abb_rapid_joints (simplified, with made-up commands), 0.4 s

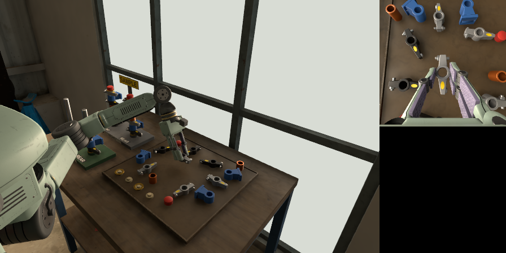R joints -34 87 71 86 72 95 56, 748 -164 885, -16 -41 -90, -93 36 0, 30. Torso joints 580. Base. Camera 0 -486 1443, 82 32 -47, 37 -93 2
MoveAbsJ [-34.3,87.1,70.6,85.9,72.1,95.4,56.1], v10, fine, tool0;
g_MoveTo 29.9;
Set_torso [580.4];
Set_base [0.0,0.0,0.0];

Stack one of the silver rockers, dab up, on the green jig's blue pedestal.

MoveAbsJ [-44.1,92.7,65.7,94.4,69.9,92.9,33.7], v300, fine, tool0;
g_MoveTo 20.1;
Set_base [0.2,0.1,0.0];
